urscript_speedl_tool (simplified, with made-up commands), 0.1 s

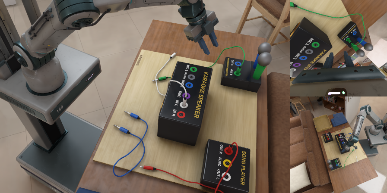R 239 623 740, 49 86 -13, 73 -33 59, 34. Base. Camera 845, 0 77 63, 100 0 0

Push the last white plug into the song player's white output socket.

speedl(in_tool([0.140, -0.110, -0.099, 0.09, 0.53, 0.96]), a=5)
rq_move(177)
set_base([0.000, 0.000, 0.00])
